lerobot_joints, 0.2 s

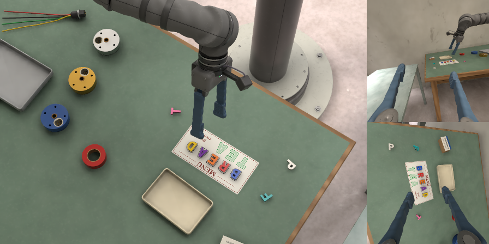R joints 70 80 -76 128 -152 98 -15, 482 -423 958, 41 -21 -89, 49 -77 41, 80. L joints -7 59 -18 140 80 -16 141, 415 105 1029, 56 -83 -7, -80 -51 -32, 124. Camera 1026 -619 2265, -39 10 -91, 33 94 -4
{"right_j1.pos": 70.4, "right_j2.pos": 79.8, "right_j3.pos": -75.5, "right_j4.pos": 127.9, "right_j5.pos": -152.4, "right_j6.pos": 97.7, "right_j7.pos": -15.2, "right_grip.pos": 65, "left_j1.pos": -7.0, "left_j2.pos": 59.2, "left_j3.pos": -18.2, "left_j4.pos": 140.1, "left_j5.pos": 79.9, "left_j6.pos": -15.6, "left_j7.pos": 141.0, "left_grip.pos": 100}

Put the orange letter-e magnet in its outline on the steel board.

{"right_j1.pos": 69.5, "right_j2.pos": 81.6, "right_j3.pos": -74.7, "right_j4.pos": 128.8, "right_j5.pos": -150.3, "right_j6.pos": 93.8, "right_j7.pos": -13.6, "right_grip.pos": 65, "left_j1.pos": -7.1, "left_j2.pos": 59.1, "left_j3.pos": -18.1, "left_j4.pos": 140.1, "left_j5.pos": 79.6, "left_j6.pos": -15.7, "left_j7.pos": 141.3, "left_grip.pos": 100}
